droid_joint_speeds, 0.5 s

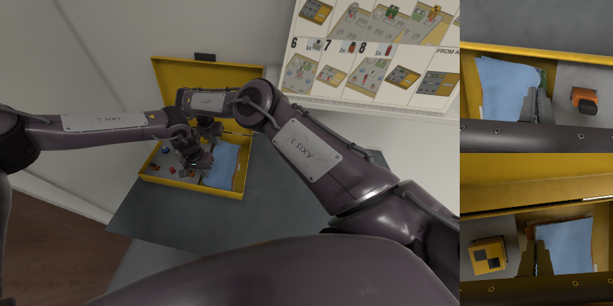R joints 96 -12 -140 39 -71 33 -10, 623 -87 50, 2 -25 -97, -47 -86 21, 2. L joints 100 15 -116 91 -57 17 141, 461 -6 49, -10 -19 -98, 45 87 -21, 2. Torso joints 656. Base. Head -15 52. Camera 130 -19 600, 59 -16 -79, -26 -97 0

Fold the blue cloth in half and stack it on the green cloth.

[0.01, 0.03, 0.03, 0.03, 0.01, -0.02, 0.01, 0.86, 0.00, 0.00, 0.00, 0.00, 0.00, 0.00, 0.00, 0.85, 0.000, 0.000, 0.000, 0.000, 0.00, 0.00]
